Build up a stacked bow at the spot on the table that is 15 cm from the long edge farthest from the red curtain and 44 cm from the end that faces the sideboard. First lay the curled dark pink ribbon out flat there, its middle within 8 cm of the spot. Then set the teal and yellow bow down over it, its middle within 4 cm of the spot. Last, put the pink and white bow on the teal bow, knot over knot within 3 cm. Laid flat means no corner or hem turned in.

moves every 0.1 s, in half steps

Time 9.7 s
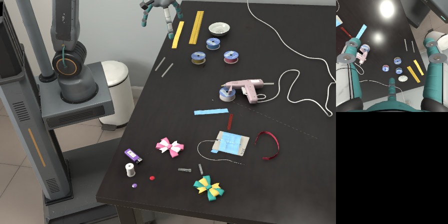C541 R479702599500600500472500596142t500418647i571541647m429541647e400638603

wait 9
R502502496500502500500t500501500i499500500m501500500
R516514478500508497500t500512500i490494500m510494500
R535530457501516494500
R556550431501526492500t500511499i491495499m509495499
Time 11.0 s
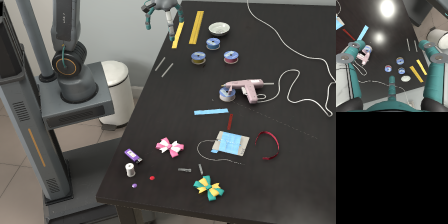C541 R482704595502600500477500597126t500429647i561535647m439535647e402639602

R572564412502532489500t500507499i491495499m509495499
R580574399501538487500t500506500i490495500m510495500
R584576394502540486500t500505500i490494500m510494500
R585578393502540486500t500506500i489494500m511494500
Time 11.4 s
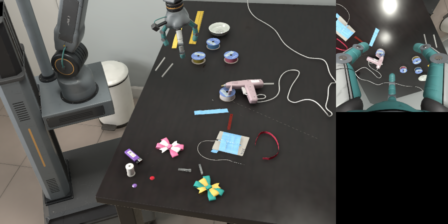C541 R494715580508600501496500600104t500437647i551529647m449529647e412642597

R587578392501540484500t500507500i490494500m510494500
R587578392499542486500t500508500i490494500m510494500
R587578392499542486500t500508500i490494496m510494496
R587578392499542486500t500508500i490494493m510494493
